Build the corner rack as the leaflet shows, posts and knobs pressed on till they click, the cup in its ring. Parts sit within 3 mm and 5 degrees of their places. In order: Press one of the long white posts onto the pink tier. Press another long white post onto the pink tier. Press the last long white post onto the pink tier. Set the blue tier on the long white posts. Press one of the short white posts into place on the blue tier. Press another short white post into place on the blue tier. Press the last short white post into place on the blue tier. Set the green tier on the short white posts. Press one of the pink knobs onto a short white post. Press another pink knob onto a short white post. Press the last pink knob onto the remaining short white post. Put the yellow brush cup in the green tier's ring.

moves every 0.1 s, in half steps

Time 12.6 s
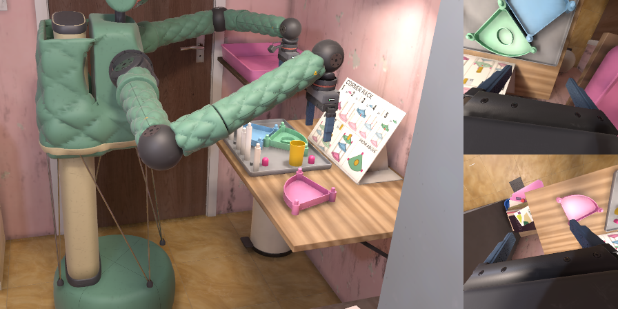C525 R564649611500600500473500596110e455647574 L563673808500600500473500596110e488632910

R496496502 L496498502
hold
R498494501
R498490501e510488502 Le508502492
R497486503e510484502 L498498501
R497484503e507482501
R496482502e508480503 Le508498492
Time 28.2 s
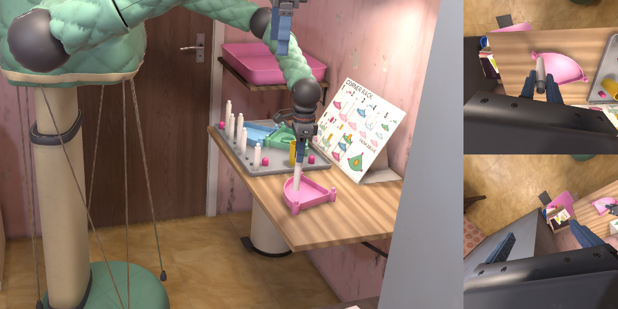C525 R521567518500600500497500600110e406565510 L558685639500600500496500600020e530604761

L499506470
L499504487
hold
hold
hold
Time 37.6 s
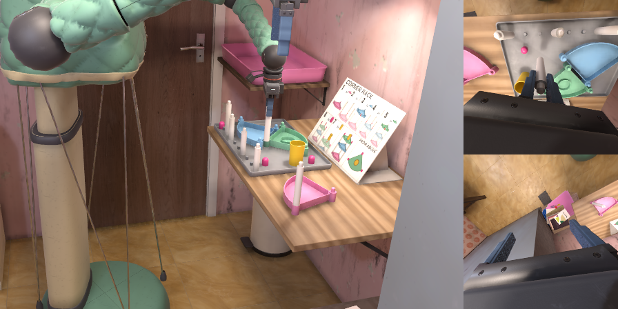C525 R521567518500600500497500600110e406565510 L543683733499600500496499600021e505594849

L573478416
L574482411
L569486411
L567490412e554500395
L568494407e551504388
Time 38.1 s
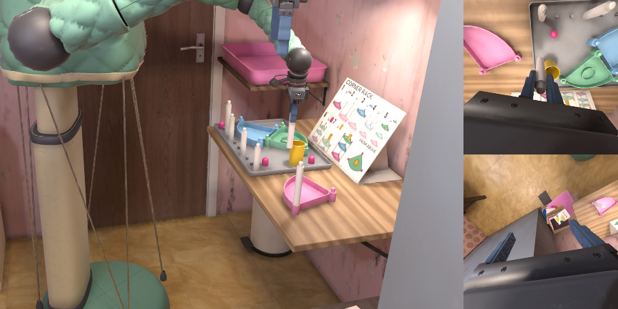C525 R521567518500600500497500600110e406565510 L562680710499600500496499600021e519594826

L564496404
L562500403
L558502405
L555506403
L554508402
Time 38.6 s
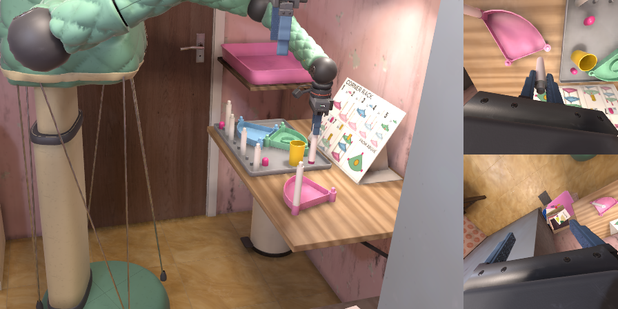C525 R521567518500600500497500600110e406565510 L578680685499600501496499600021e529596798

L551510403
L545514410
L538514424
L530514436
L520512455
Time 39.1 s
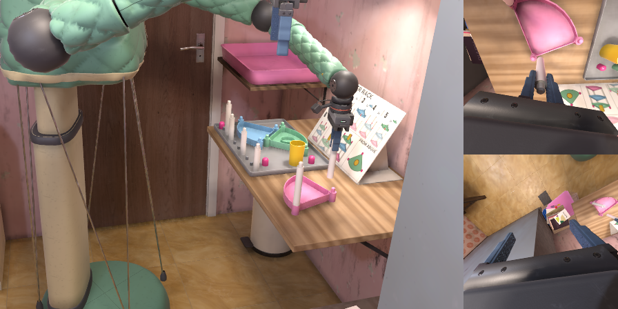C525 R521567518500600500497500600110e406565510 L590684663499600501496499600021e532599772

L512510471
hold
L499498498499500498500
hold
hold
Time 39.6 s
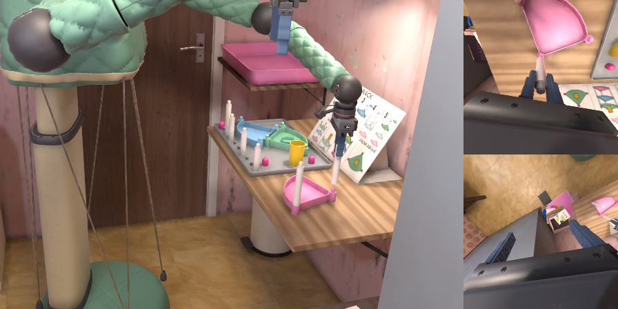C525 R521566518500600500497500600110e406565510 L592686658500600500496500600021e532600767

hold
hold
hold
hold
hold
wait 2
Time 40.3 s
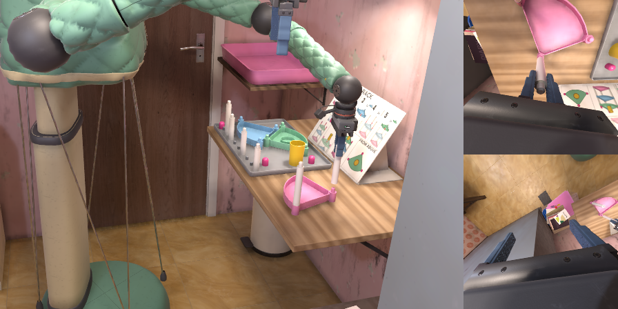C525 R521566518500600500497500600110e406565510 L592686658500600500496500600021e532600767

L497496503
hold
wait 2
L496506502
L496516502
L497522503
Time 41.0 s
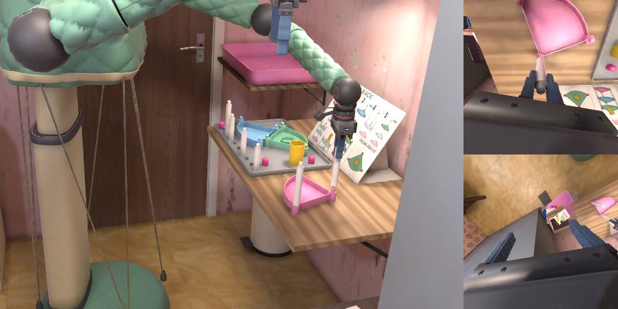C525 R521567518500600500497500600110e406565510 L592689658500600500496500600021e531601767

L499522503
L498522501
L496518502
L496518502
L496518502
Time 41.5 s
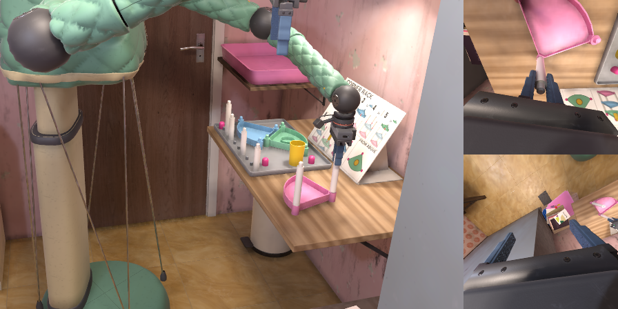C525 R521567518500600500497500600110e406565510 L592694658500600500496500600021e530604765

L496518502
L497522503
L497524503
hold
hold
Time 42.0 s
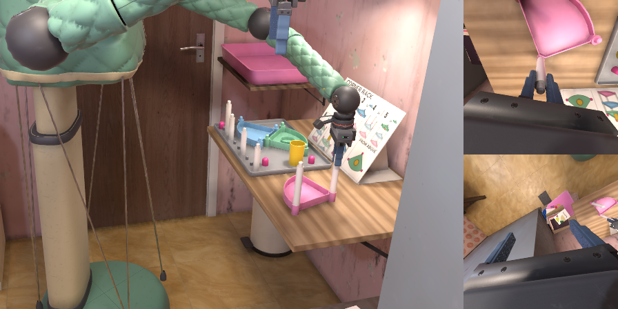C525 R520566518500600500497500600110e406565510 L592695658500600500496500600020e530605764

hold
hold
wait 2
L497510503
L497500503500500500523
L497496503
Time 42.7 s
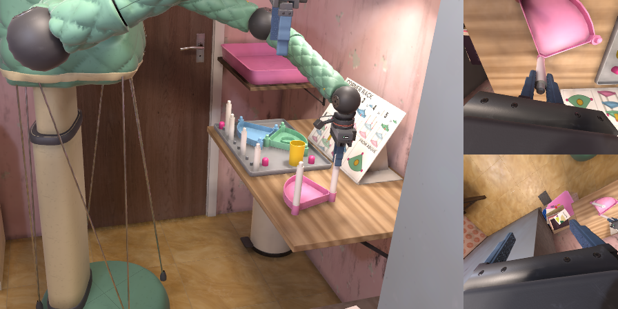C525 R521567518500600500497500600110e407565510 L592695658500600500496500600020e530605764

hold
hold
hold
hold
L496490502
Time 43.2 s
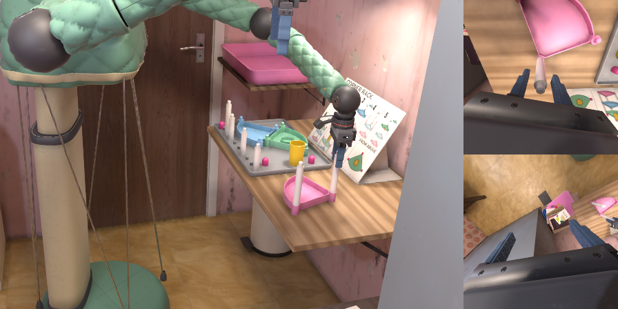C525 R521566518500600500497500600110e406565510 L592695658500600500496500600043e530604765

L498464501
L497434503
L486416519
L470422536
L455438564
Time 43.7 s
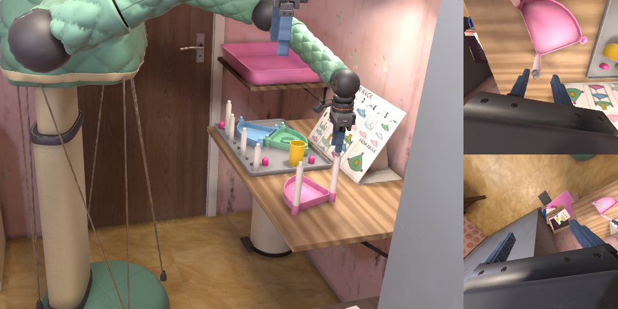C525 R521567518500600500497500600110e406565510 L589680661500600500496500600043e532596773

L439458584498500501500
L432474597
L431484600
L431492600
L433498599
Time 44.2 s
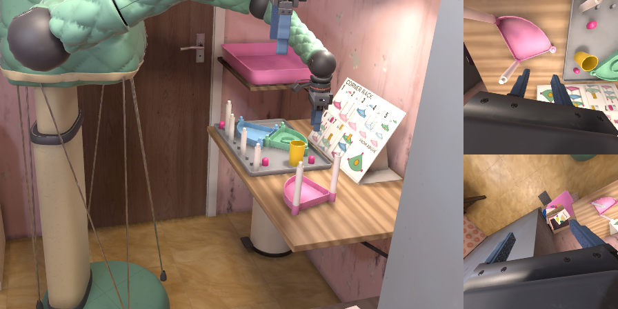C525 R521566519500600500497500600110e406565510 L573673684501600499496501600043e529592801

L431502600
L432504602
L432504602
L432504602
L434506601
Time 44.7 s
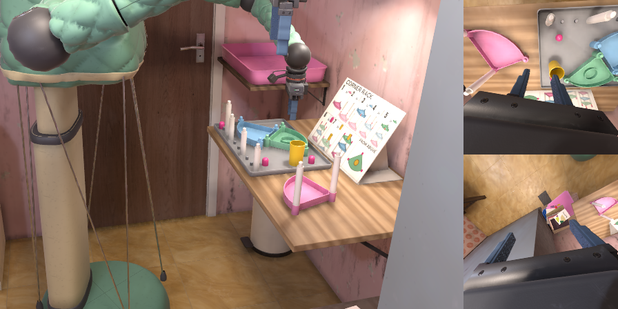C525 R521566518500600500497500600110e406565510 L556674709500600499496501600043e519591828

L434508603
L434508601
L436508600
L435508599
L436508600
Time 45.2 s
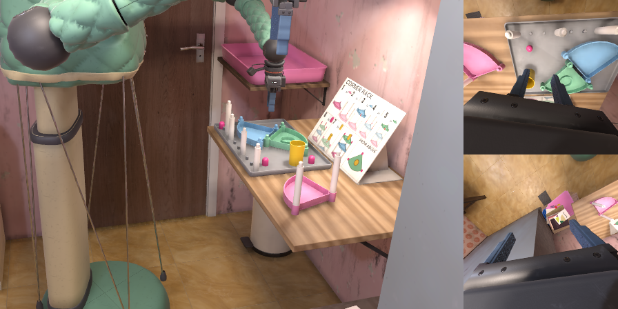C525 R521566518500600500497500600110e406565510 L540677734500600499496501600043e503590852

L436510600
L436512600500500500500
L436512600
L436512600e421484570
L437514600
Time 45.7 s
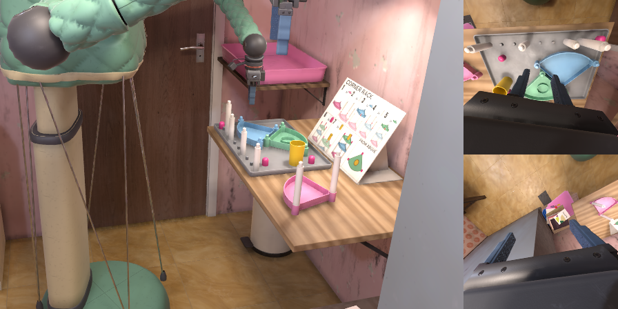C525 R521566518500600500497500600110e406565510 L523680760500600499497501600043e481588874

L438514597
L440516594
L442516589
L451514581
L460512564
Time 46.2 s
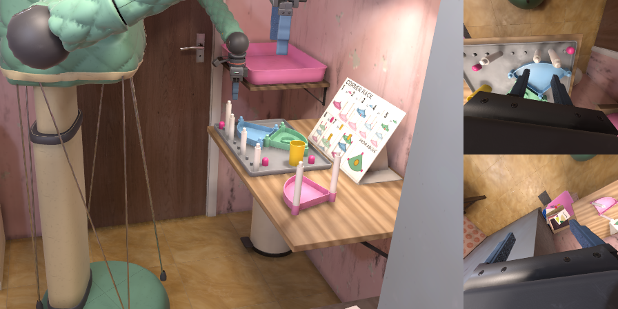C525 R521566518500600500498500600110e406565510 L508684782500600499496501600043e456584889

L471514549
L477512533
L490506517
hold
hold
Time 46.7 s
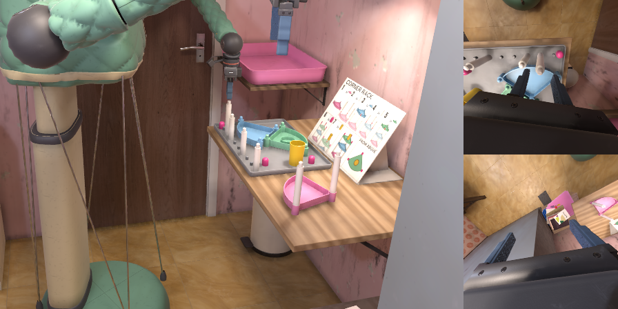C525 R521567518500600500498500600110e407565510 L504687790500600499496501600043e448583892

hold
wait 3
L498500501
hold
hold
hold
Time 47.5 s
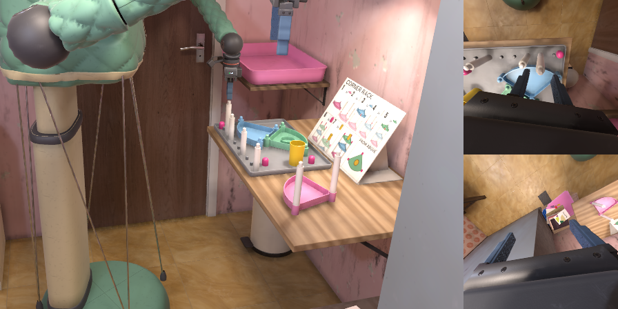C525 R521567518500600500497500600110e406565510 L504687790500600500496500600043e448583892

hold
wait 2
L498524501e521508489
L498550501
L498562501
L496556502
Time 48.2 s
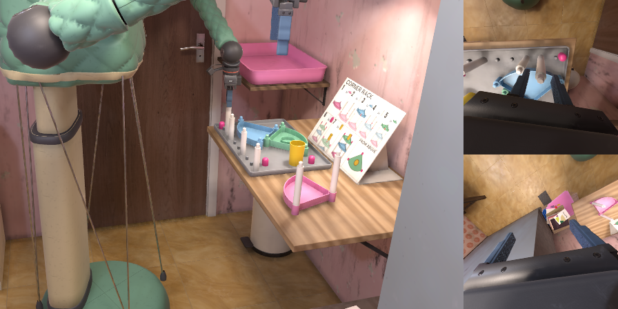C525 R521567518500600500497500600110e407565510 L504697789500600500496500600043e451586891

L497544503
L497526503
L499512503
L498502501
hold
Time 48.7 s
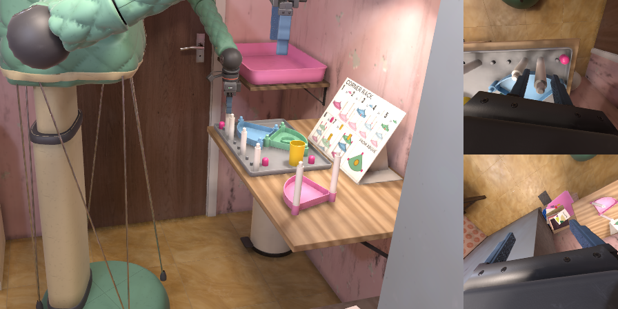C525 R521566518500600500497500600110e406565510 L504702789500600500496500600043e453589890

L498498501500500500460
L499498503500500500460
L499498503500500500460
L497498503500500500475
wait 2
L498498501
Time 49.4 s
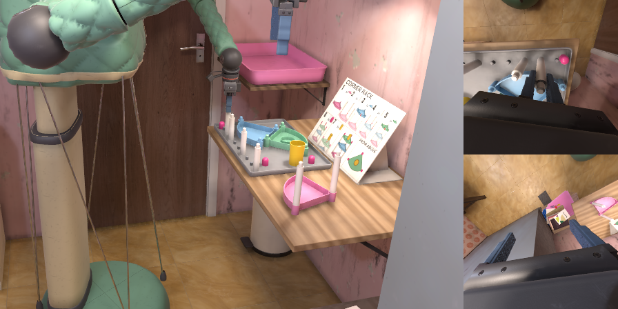C525 R521566518500600500497500600110e406565510 L504702789500600500496500600021e453589890

hold
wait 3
L499476503
L503450501
L523432493
L546426481e535476490
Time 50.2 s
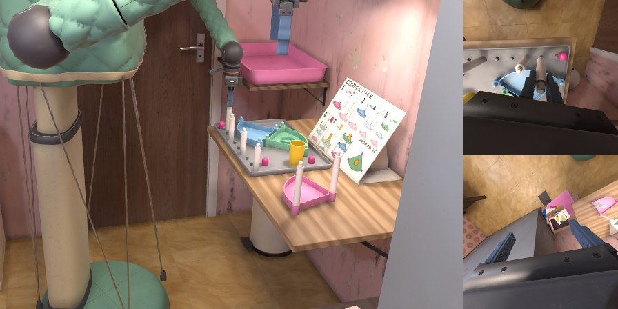C525 R521566518500600500497500600110e406565510 L506694789500600500496500600021e452586890

L565430464e563482474
L576434449e580488463
L574450433
L574456422
L569466415
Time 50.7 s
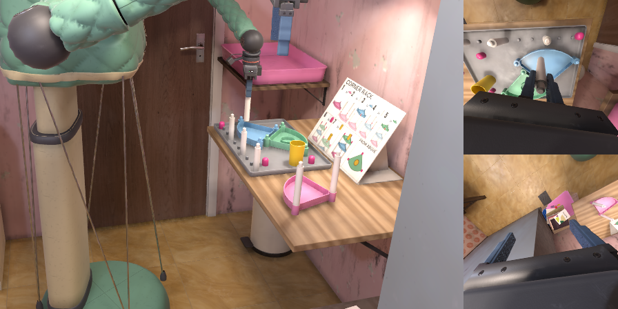C525 R521567518500600500497500600110e407565510 L525679775500600500497500600021e470584882

L565474412
L560482410e598510423
L558488405e597510416
L558492400e594516409
L556498399e590516404
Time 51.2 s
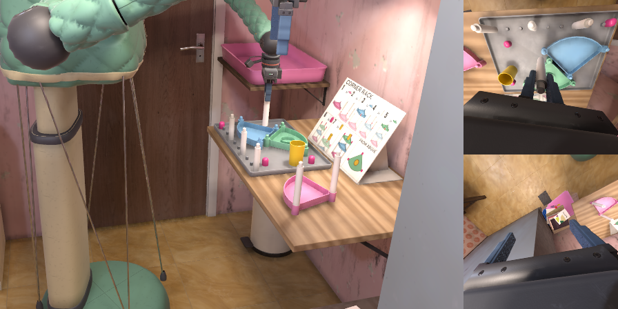C525 R521566518500600500497500600110e406565510 L541675751500600500496500600021e494586863

L554502400e583520403
L550506401e574524402
L547508398e572524397
L546510397
L544514397
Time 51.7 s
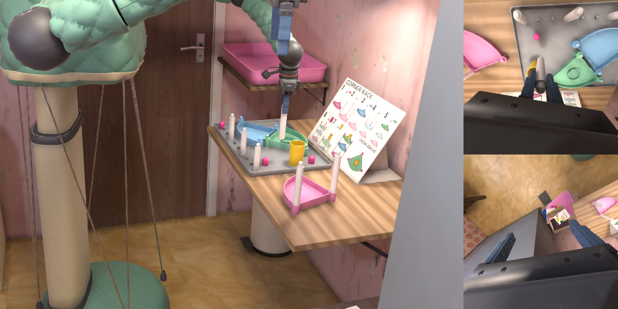C525 R521567518500600500497500600110e406565510 L555678724499600500496500600021e512591840

L541516396
L539518401
L535520407
L529520423
L521518437
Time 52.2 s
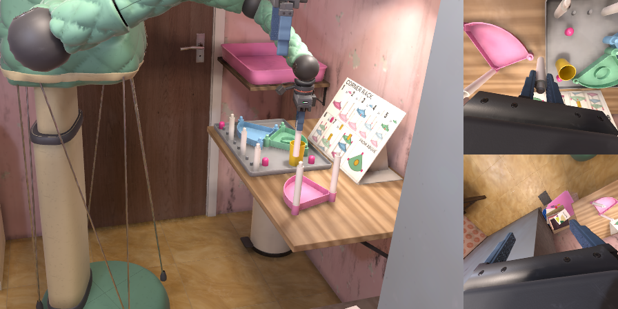C525 R521567518500600500497500600110e406565510 L565683699499600500496500600021e523596815

L516514454
L509510468
L504504488
L499500498
hold
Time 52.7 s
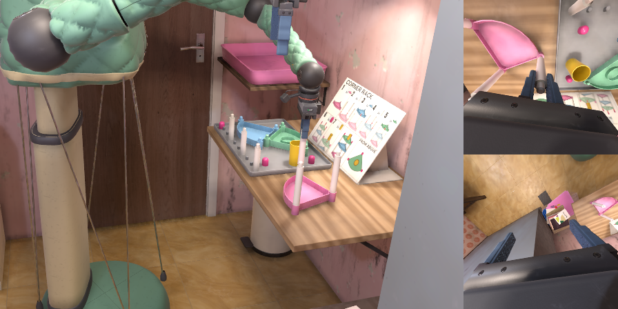C525 R521566518500600500497500600110e406565510 L568686692500600500496500600021e525599808

hold
hold
hold
hold
L498508501
L499518503
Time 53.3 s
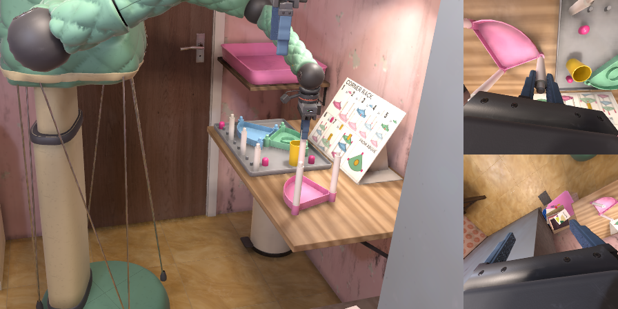C525 R521567518500600500497500600110e406565510 L568687692500600500496500600021e525599808

L497522503
L497520503
L496520502
L496520502
L498520501
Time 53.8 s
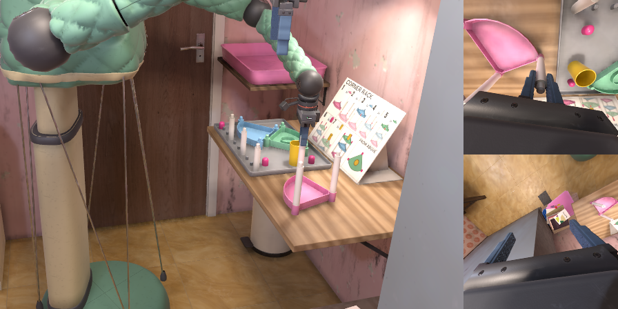C525 R521566518500600500497500600110e406565510 L568694692500600500496500600021e525602807

L499518503
L499518503
L499524503
hold
L499526503
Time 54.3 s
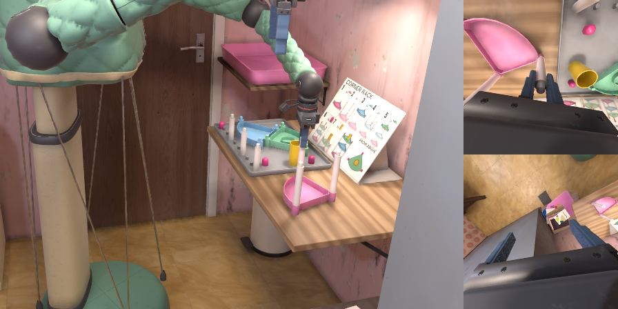C525 R520566518500600500497500600110e406565510 L568694692500600500497500600020e525603806

hold
hold
hold
hold
L497510503
L497498503500500500523
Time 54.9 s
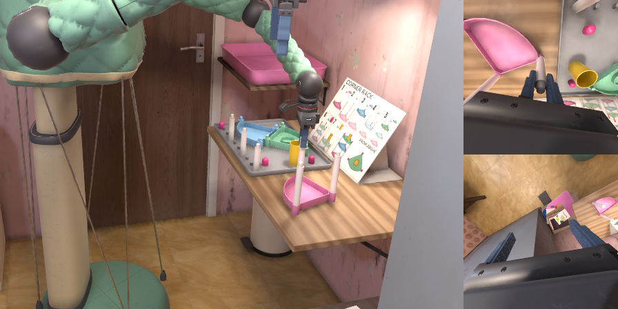C525 R521567518500600500497500600110e407565510 L568694692500600500496500600020e525603806

L499494503
hold
hold
hold
hold
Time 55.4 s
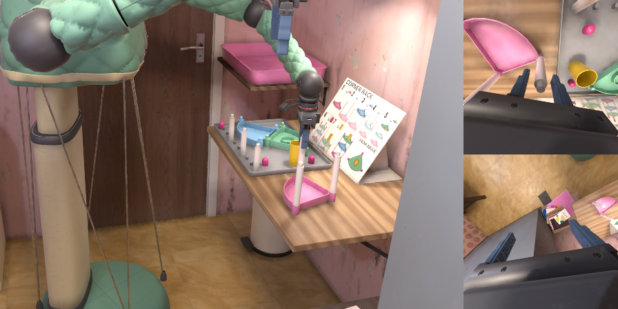C525 R521566518500600500497500600110e406565510 L568694692500600500496500600043e525603806

hold
hold
hold
hold
L496464502
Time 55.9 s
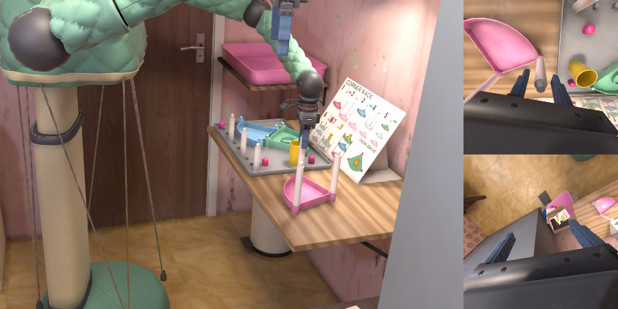C525 R521567518500600500497500600110e406565510 L568694692499600500496500600043e525603806

L496428506499498498500
L489412520499488498500
L476430540500476500500
L464450571500466500500
L454476593501460502484
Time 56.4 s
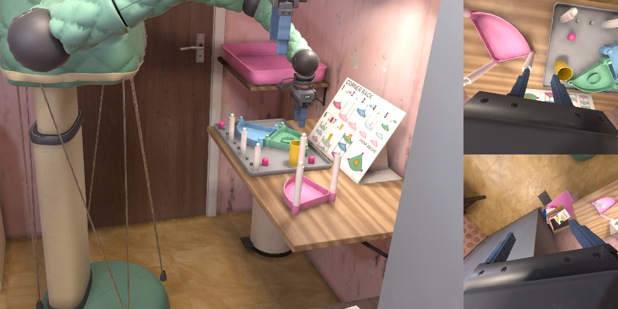C525 R521566518500600500497500600110e406565510 L563677702501600500478500598043e523595817

L449500606501460502500
L446512609500460500500
L445522607500460500500
L446524605500458500500
L446528605501458502500e442508580
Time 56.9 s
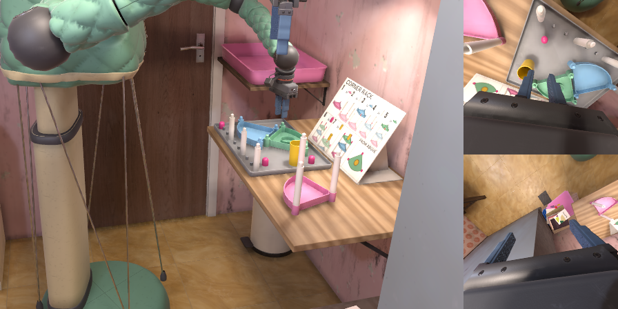C525 R521566518500600500497500600110e406565510 L550682729501600500445500583027e509597842

L447530602500460500500
L448532604500460500500
L448534604500460500500
L450534605500460500500
R497496503 L450536603500460500500
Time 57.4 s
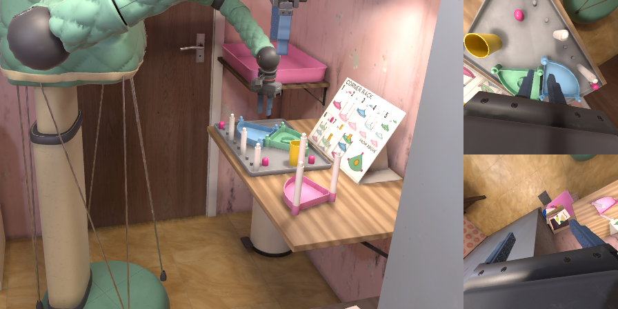C525 R521566518500600500497500600110e406565510 L537691755501600500419500559027e489599864

L449536601500460500500
L448538599501460502500e427498558
L449538601501460502500
L449540601500460500500
L452540598500460500500
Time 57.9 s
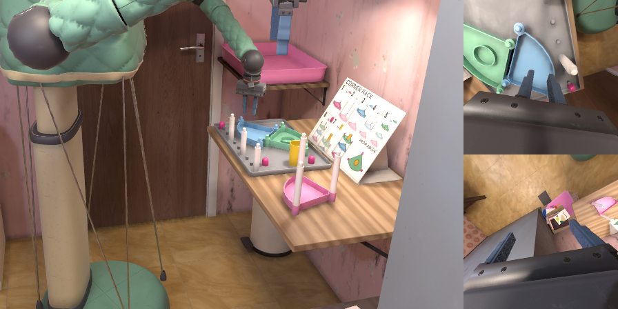C525 R521566518500600500497500600110e406565510 L524701780500600500404500527027e467598880

L454540593500464500500
L459536580500476500500
L467530566
L478524546
L483520533e488494507
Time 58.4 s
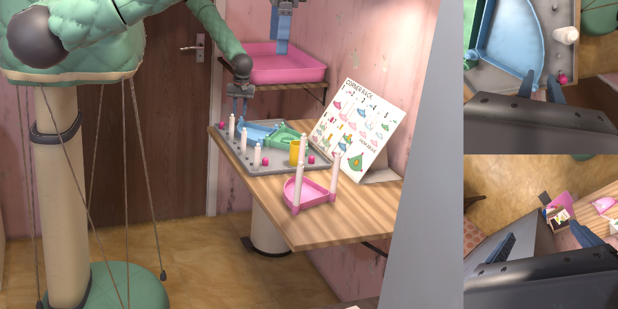C525 R521566518500600500498500600110e406565510 L515709796500600500401500513027e451596888

L491510515
hold
L498498501
hold
hold
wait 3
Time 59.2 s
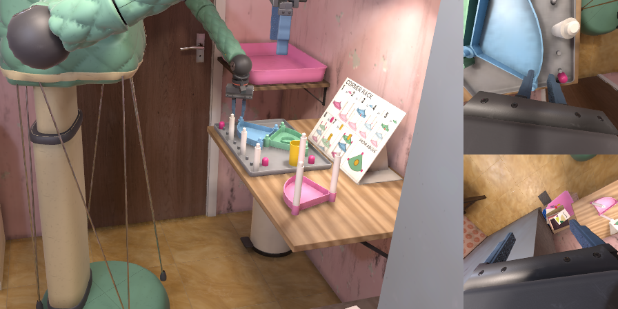C525 R521566518500600500497500600110e406565510 L515710798500600500401500513027e450595889

L498524501
L498550501
L498564501
L499556503
L496542502
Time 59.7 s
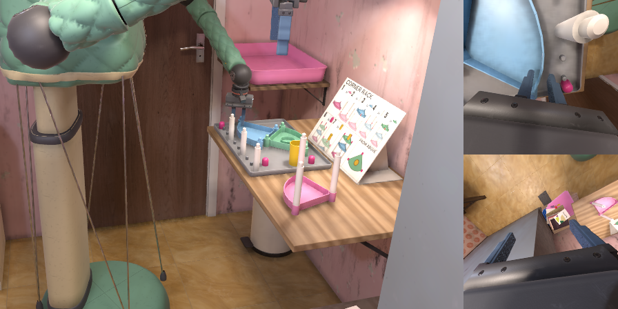C525 R521567518500600500497500600110e406565510 L515721798500600500401500513027e453601886

L496526502
L497512503499498498500
hold
hold
L500498500500500500472
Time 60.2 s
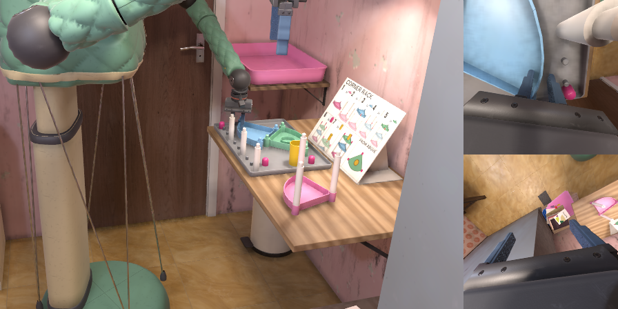C525 R521566518500600500497500600110e406565510 L515725798500600500401500512027e453603886

hold
L499498503
hold
hold
hold
hold
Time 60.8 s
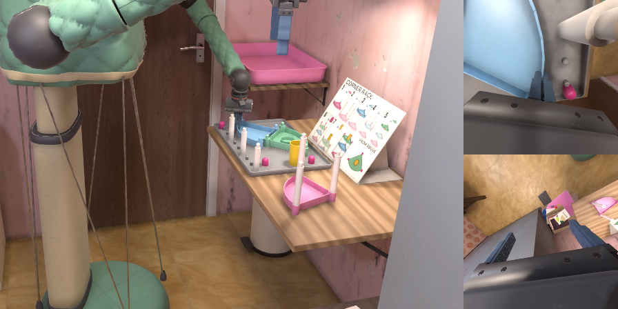C525 R521566518500600500497500600110e406565510 L515725798500600500401500512002e453603885

hold
L500472500
L500446496500502500500e501476508
L505420481500506500500e510470504
L509408459500510500500e524474496
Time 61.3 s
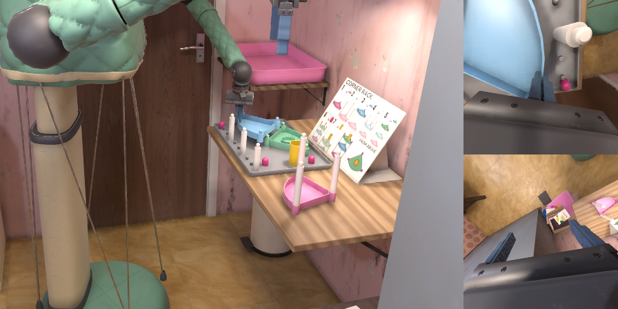C525 R521566518500600500497500600110e406565510 L516714795500600500401500515002e453599887

L518404438500512500500
L521412426500512500500
L525426420500512500500
L529430414499512498500
L530438412499512498500
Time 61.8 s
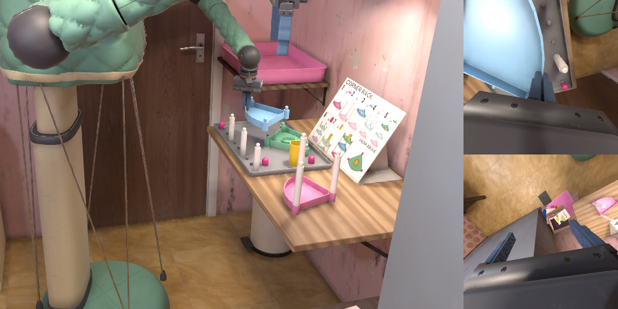C525 R521567518500600500497500600110e406565510 L522694775500600501403500525002e465597882

L532442405498512501500e587502444
L532448400498512501500
L534454404500512500500
L533460402499512498500
L536462399499512498500
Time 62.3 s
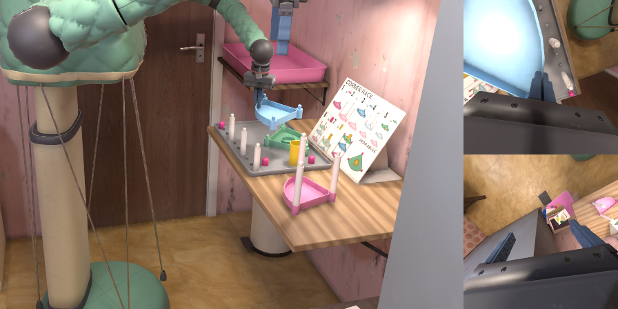C525 R521567518500600500497500600110e406565510 L532682749500600500407500536002e486598866

L536468399499512498500
L537470396497512499500e584504409
L537474396497512499500
L539476395499512498500
L537482396500512500500
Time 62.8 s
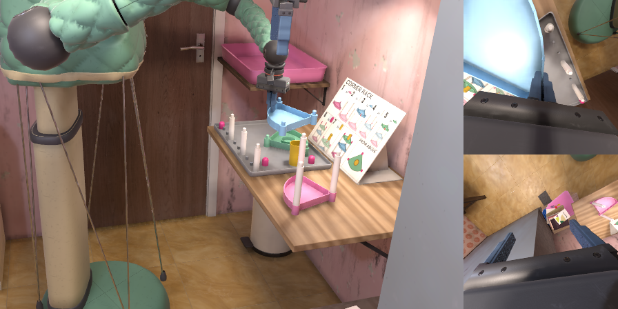C525 R521567518500600500497500600110e406565510 L542676722500600501411500545002e506600845

L540482397499512498500
L539486395499512498500
L537490396497512499500
L537494400497512499500
L535496407499510498500
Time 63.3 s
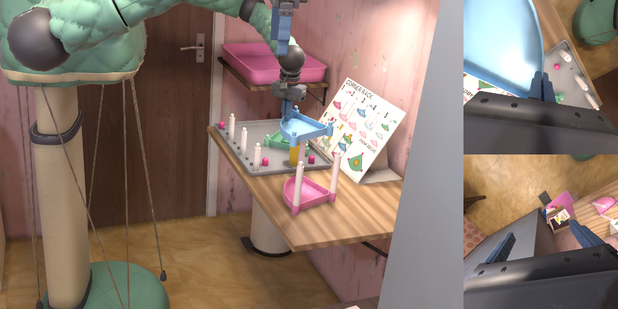C525 R521567518500600500497500600110e406565510 L553674696500600500416500555002e520601820

L529498419499506498500
L524500434
L518502454
L511504469
L505502485
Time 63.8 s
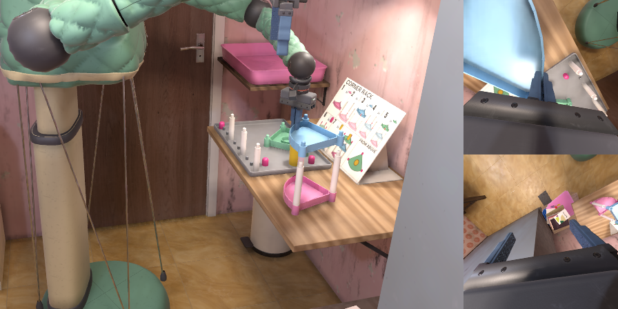C525 R521567518500600500497500600110e406565510 L559675682500600500417500556002e525602804

hold
hold
hold
hold
hold
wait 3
